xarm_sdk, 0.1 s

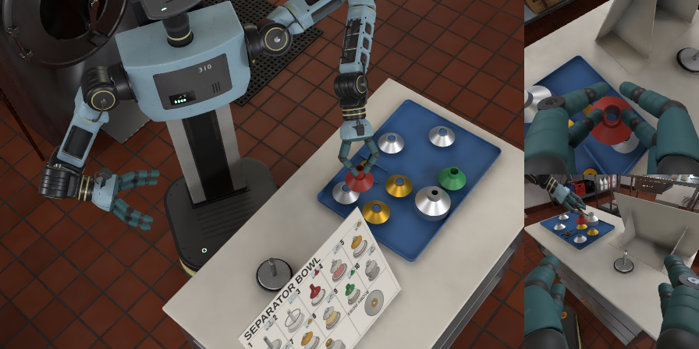R 411 -196 302, 33 87 -37, 94 -34 3, 112, tips 19 -66 131, 19 66 131, -19 66 131, -19 -66 131. L 444 339 180, 71 -16 -68, -22 -98 0, 10, tips 19 16 129, 19 -10 127, -19 -16 130, -19 17 131. Base. Camera 1326 -88 1627, -55 10 -83, 31 94 -9
right.set_servo_cartesian([411.2, -196.2, 302.5, 176.1, -68.1, 73.7])
right.set_gripper_position(850)
right.move_thumb(18.6, -65.8, 131.2)
right.move_index(18.6, 65.7, 131.2)
right.move_middle(-18.6, 65.7, 131.2)
right.move_ring(-18.6, -65.7, 131.2)
left.set_servo_cartesian([443.7, 338.9, 180.3, -179.7, -46.8, -12.9])
left.set_gripper_position(77)
left.move_thumb(18.6, 15.9, 129.4)
left.move_index(18.6, -10.4, 127.3)
left.move_middle(-18.6, -16.2, 130.3)
left.move_ring(-18.6, 17.4, 130.7)
base.move(0.0, 0.0, 0.0)

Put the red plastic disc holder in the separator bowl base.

right.set_servo_cartesian([411.2, -196.0, 302.5, 176.0, -68.2, 73.8])
left.set_servo_cartesian([445.8, 332.7, 182.0, -180.1, -47.1, -13.2])
left.set_gripper_position(0)
left.move_thumb(18.6, 4.9, 124.4)
left.move_index(18.6, 2.6, 120.3)
left.move_middle(-18.6, 6.8, 119.3)
left.move_ring(-18.6, -5.6, 119.7)
base.move(0.0, -0.1, 0.0)
